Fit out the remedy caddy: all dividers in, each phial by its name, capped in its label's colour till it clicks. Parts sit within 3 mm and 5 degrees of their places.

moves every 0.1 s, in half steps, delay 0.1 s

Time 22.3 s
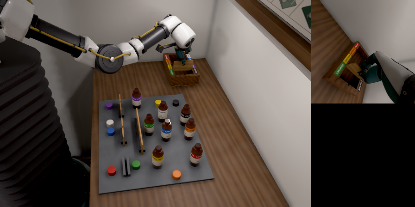C542 R537660502531595509480497598000t516539623i524552625m506551625r490543556l478541551e462615433

hold
R498498500
R498508500
R496518500
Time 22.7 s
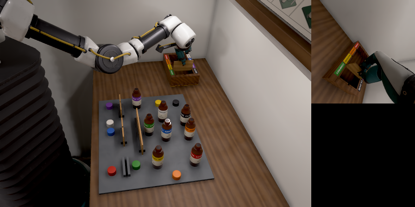C542 R537660502531595509480497598000t516539623i523552625m506551625r490543556l478541551e462614433

R496528498
R496530498
R498526498
R498516500
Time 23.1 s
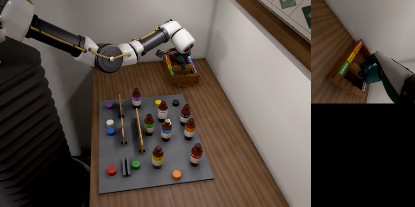C542 R537666502531595509480497598000t516539623i523552625m506551625r490543556l478541551e461615434

R496510498
R496506498
R496504498
hold
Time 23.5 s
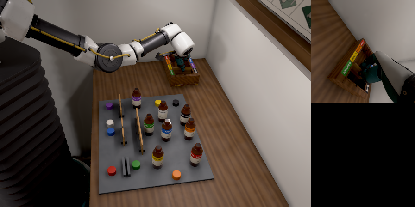C542 R537669502531595509480497598000t516539623i523551625m506551625r490543556l478541551e461615435

hold
R496498498t505538478i494478488m498479486
R496496498t501514495i498492497m499492496
R496494498t500499500i500501500m500501500
R498492498t500497500i500503500m500503500
R498482498t500496499i500505499m500505499
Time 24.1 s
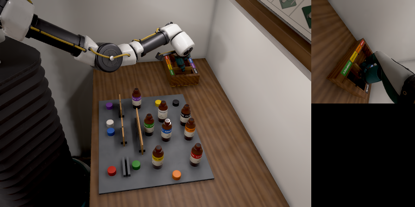C542 R537669502531595509480497598001t515537624i524553626m506553626r490543556l478541551e461615435

R496468498500502500500t500485500i501518500m500519499r500499502l501499503
R487456491500510498500t500484501i500518500m500519500r500498506l500499503
R478452482500518498500t500490501i500512500m500512500r500499504l501498506
R460458468500528498500l500499503
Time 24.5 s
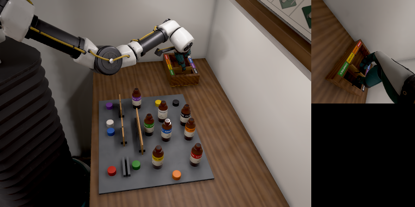C542 R536663501532594508484498599033t515522624i524571625m506571625r490541560l478540553e460616433

R447470458500536496500r500500502
R438484451500540496500l500500502
R436488451500540496500r500500502
R438490453500540496500r500500502
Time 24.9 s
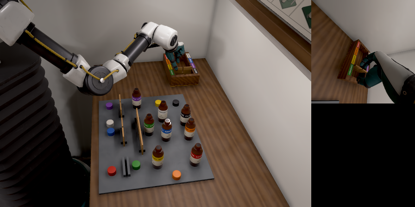C542 R527658492535594499507498600036t515521624i524572625m506572625r490541562l478539557e454626417

R438490453498542496500r500500502l501500502
R438492453498540498500
R438492453498540498500r500499502
R440492451498540496500
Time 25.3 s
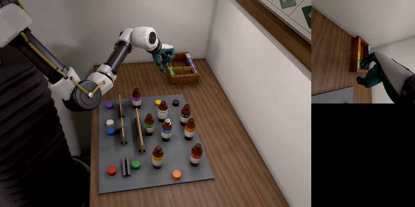C542 R515657482536593489534498594036t515521624i524572625m506572625r490541565l479539559e446632404

R442492451498542496500
R440492453496540498500
R440492453496542498500
R440492453496540498500
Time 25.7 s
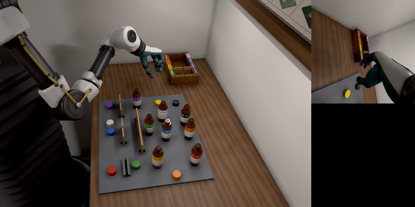C542 R503656472533592478558498581036t515521624i524572625m506572625r490540566l479539559e436637399

R440492453496540498500
R440492453494540499500
R442492452494540499500
R442494452494540499500
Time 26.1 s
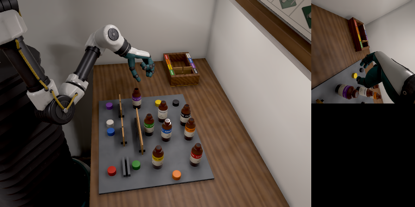C542 R492654462527591468578499562036t515521624i524572625m506572625r490540566l479539559e424642400

R442494453494540499500
R440494453494542501500
R442492454494540501500
R447492458494538501500
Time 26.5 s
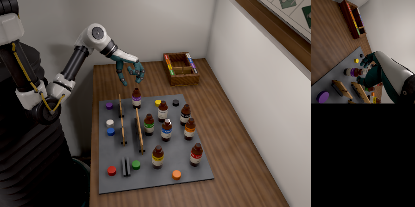C542 R480653452518590459592499538036t515521624i524572625m506572625r490540566l479539559e411646404

R451494461494534501500
R462494470496526500500
R473496479498518500500
hold
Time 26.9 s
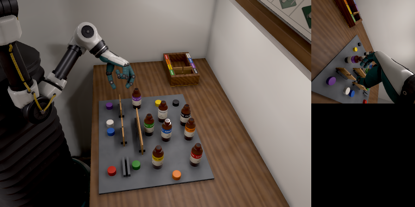C542 R471652444509589454598500518036t515521624i524572625m506572625r490540566l479539559e402647407

R494498499498504500500
hold
hold
hold
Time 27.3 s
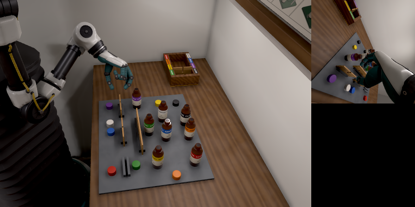C542 R470652443507588454599500515036t515521624i524572625m506572625r490540566l479539559e400647408

hold
hold
R500498504
hold
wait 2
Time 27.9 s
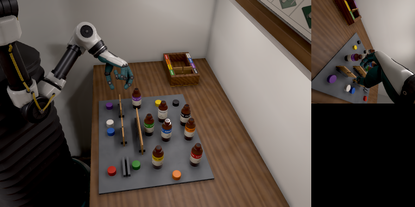C542 R470652444507588453599500515036t515521624i524572625m506572625r490540566l479539559e401647408

R498516500t500505500i500496500m500496500
R496534500
R496552498i500496500m500496500
R496558498t499504500i500496500m500496500
R498556500i500496500m500496500
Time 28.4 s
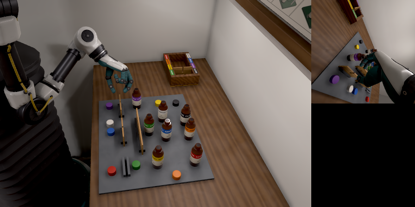C542 R470658443507588453599500515027t516526624i524568625m506568625r490540566l479539559e398647406

R498546500t500504500i500496500m500496500
R498534502t500504500i500496500m500496500
R498524502t500504500i500496500m500496500
R498512502t500504500i500496500m500496500
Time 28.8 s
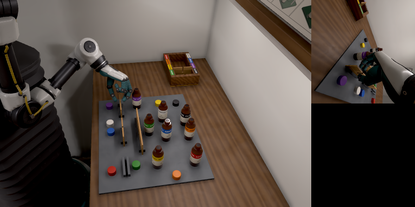C542 R470668443507588453599500515018t515530624i524563625m506563625r490540566l479539559e395647402

Rt500504500i500496500m500496500
Rt500504500i500495500m500496500
Rt500504500i500495500m500496500
Rt500504500i500495500m500496500
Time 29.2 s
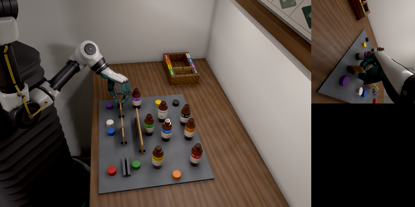C542 R470670443507588453599500516008t515535624i524558625m506558625r490540566l479539559e395647401

Rt500504500i499495500m500496500
Rt500499500i499500500m500496500
Rt501511496i498494498m500496498
Rt504533484i496484493m499487492r500500498l500500498
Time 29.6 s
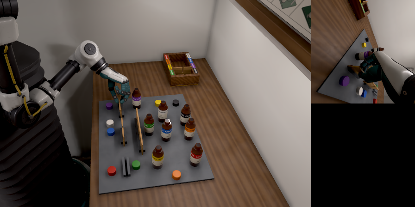C542 R470670443507588454599500516003t515536625i524554626m506554626r490540566l479539559e395647401

Rt508549467i494475486m498479485r500500497
Rt509551461i494472483m499475482l501500497
R498486502500498500500t509550462r500500497
R498464502500496500500i493472483r500500497l501500498
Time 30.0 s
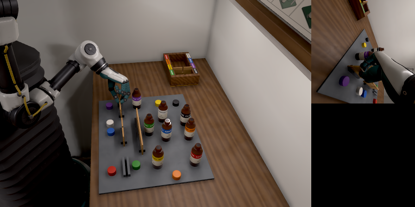C542 R470670443507588454599500516000t515540624i523553625m506553624r490540563l479539557e395647401

R498436504500488500500r500500497l500500498
R499414506502476500500r500500497l500500498
R508404517502466500500
R520406532502460500500r499501497l500501498
